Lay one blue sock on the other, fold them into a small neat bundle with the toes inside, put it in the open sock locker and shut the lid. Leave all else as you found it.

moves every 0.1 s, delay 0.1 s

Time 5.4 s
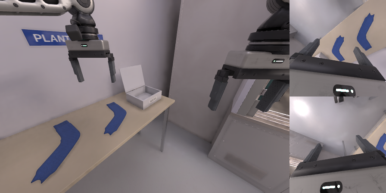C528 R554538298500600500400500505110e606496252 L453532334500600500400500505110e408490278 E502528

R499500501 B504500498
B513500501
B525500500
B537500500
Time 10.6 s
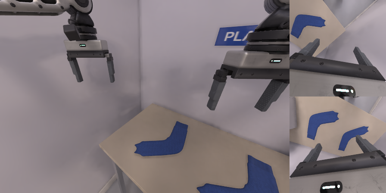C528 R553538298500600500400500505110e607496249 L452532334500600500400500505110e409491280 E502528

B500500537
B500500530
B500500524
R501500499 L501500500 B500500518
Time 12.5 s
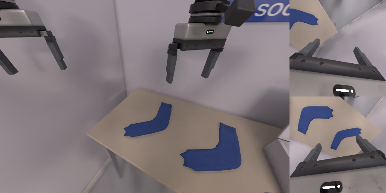C537 R524534315500600500405500469110e590492290 L417528312500600500405500469110e395486245 E481538

hold
hold
hold
hold
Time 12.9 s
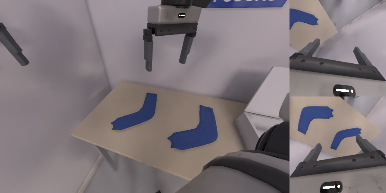C541 R513532318500600500409500458110e581491302 L407527302500600500409500458110e394485232 E474541

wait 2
R500507507500507500496 L506507502500500500496
R499514516500515500487 L513516505500500500487
R498523526500524500500 L521525510
R498530533500531500491e494505508 L526531512500501500491
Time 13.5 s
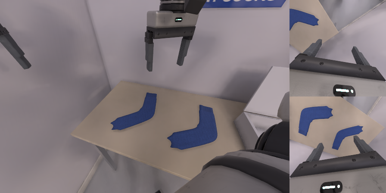C541 R512536323500600500404500471097e580492304 L410531304500600500409500457097e394486235 E474541

R498534536500534500500e493509512 L529536512
R498534536500535500492e492514515 L529538512500500500492
R498536536501535500500e492518517 L529539513500500500500
R498537536501535500491e491519517 L530539513500501500491
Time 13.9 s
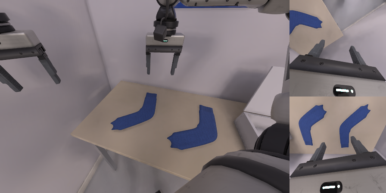C541 R512549336500600499401501515080e578495308 L421544308500600500409500458080e396488241 E474541

R498537536501535501500e489517516 L530540512
R498538537500535501491e488520516 L529541512501500500491
R498539537500535500500e485521516 L529542512
R498540537501535500491e482518515 L530543513500501499491
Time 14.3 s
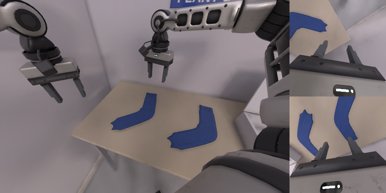C541 R511565351500600499422500562062e573504315 L434562313499600500409499459062e401492251 E474541

R497540536501534500500e481521515 L530543513
R497542536501535500491e480526515 L529544512501500500491
R498544536500535501500e477527514 L529546513501500500500
R498544536501534501493 L529547512500501500493
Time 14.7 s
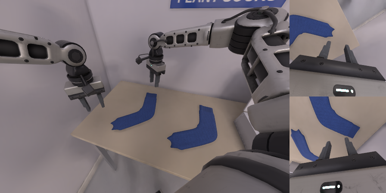C541 R510582367501600499463501593044e565513322 L446581318500600500409500459044e409500263 E474541

R497542534501532500500 L527545511e524526523
R497537529501528500500 L524540510e523524519
R498527521501520501500 L517529508e517519513
R499517514501513501500 L511519504
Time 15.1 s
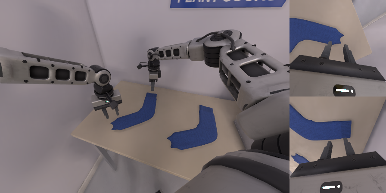C541 R510600381501600499509500600037e552524327 L458600323500600499408499460037e419512272 E474541

R499508507 L505508502
R498502502500502500497 L501502501501500500497
R499499500500500500497
hold
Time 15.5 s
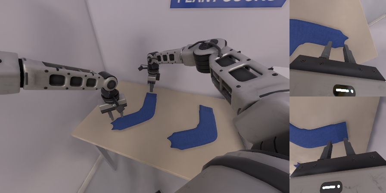C541 R509605384500600500520500598034e548529327 L461605324500600500408500460034e422515275 E474541

L500500500
hold
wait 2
R501512504500501500500 L498511503
R501523507 L497523505
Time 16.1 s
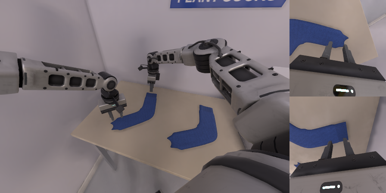C541 R509604384500600500520500598034e548528327 L461605324500600500408500460034e422515275 E474541

R500532508500501500500 L496531506e499528505
R500531506 L497531505500501500500e499529504
R501526502 L498525502e500523503
R501518501 L500518501e500518502
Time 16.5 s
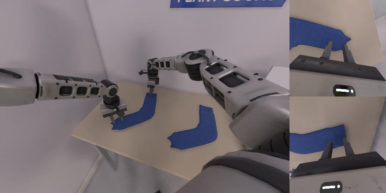C541 R510616387500600500522500598034e543537327 L459616327500600500408500461034e422525276 E474541

R500514500 L501514500e500513501
R499512500500500500489 L500512500500500500489e499512500
R499507498 L502507501
R499505495500500500490 L504505501500500500490
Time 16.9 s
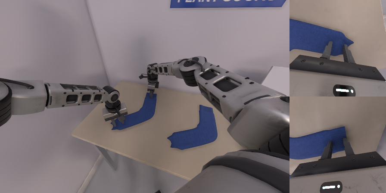C541 R510622388500600500522500598034e540542327 L460622327500600500408500461025e422531277 E474541

R499505493 L506504502499500500490
R499505492 L506504502499500500492
R499505493499500500490 L507505503500500500493
R499505493499500500490 L506505502
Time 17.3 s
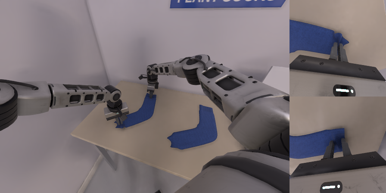C541 R509622386500600501522499598024e544540328 L461622328500600500408500461004e424532278 E474541

R500505495499500500490 L504504501
R501505498499500499493
R501505498499500499494
R501505499
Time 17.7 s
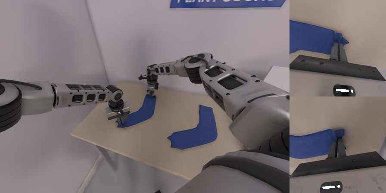C541 R509622384500600501522499598006e544539328 L462622329499600501408500461004e425533278 E474541

R501505499499500500500
hold
hold
R501494499 L501494500
R501482499 L501481500
